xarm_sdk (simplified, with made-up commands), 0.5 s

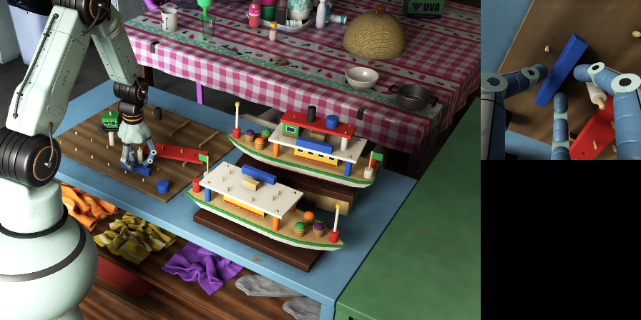R 405 57 38, 0 1 -100, 100 9 0, 34, tips 0 -25 147, 21 12 146, -22 12 147. Base. Camera -726 -1010 1124, 70 43 -57, 54 -84 3
arm.set_servo_cartesian([404.6, 57.2, 38.0, -180.0, -0.5, 95.3])
arm.set_gripper_position(203)
arm.move_thumb(0.0, -25.0, 146.5)
arm.move_index(21.5, 12.5, 146.4)
arm.move_middle(-21.8, 12.4, 146.6)
base.move(0.0, 0.0, 0.0)

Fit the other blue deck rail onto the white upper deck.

arm.set_servo_cartesian([404.2, 57.3, 29.7, -180.1, -0.5, 95.4])
arm.set_gripper_position(170)
arm.move_thumb(0.0, -20.0, 146.5)
arm.move_index(17.5, 10.5, 146.4)
arm.move_middle(-17.8, 10.4, 146.6)
base.move(-0.1, 0.0, 0.0)
